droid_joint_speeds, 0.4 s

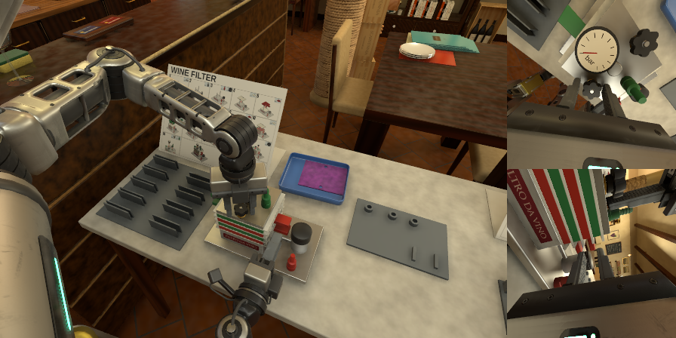R joints 4 11 -56 95 -85 -24 5, 426 80 96, 86 51 0, 1 0 100, 21. L joints 88 46 -100 115 84 -81 131, 390 167 150, 0 1 -100, 88 -47 0, 40. Torso joints 473. Base. Camera 192 -179 662, 40 59 -70, 82 -57 -1

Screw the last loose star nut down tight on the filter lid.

[0.00, 0.00, 0.00, 0.00, 0.01, 0.00, -0.01, 0.81, 0.02, 0.00, -0.02, 0.00, 0.01, 0.01, 1.31, 0.63, -0.001, 0.000, 0.000, 0.000]
